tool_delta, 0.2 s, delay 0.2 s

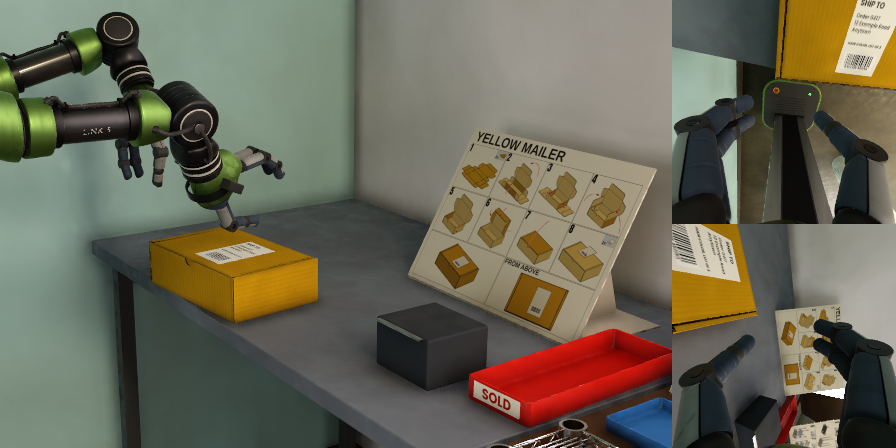R -115 385 1567, 53 39 75, 37 -90 21, 65, tips 0 -41 145, 12 40 147, -12 40 147. L -330 391 1750, 1 100 0, 64 -1 -77, 66, tips 0 42 146, 12 -41 147, -12 -40 147. Base. Camera 1398, 0 27 96, 100 0 0

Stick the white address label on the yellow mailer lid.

R499500501500500500501t500500500i500501500m500500500 L499499499501500500499t500500500i500500500m500500500 B500500500
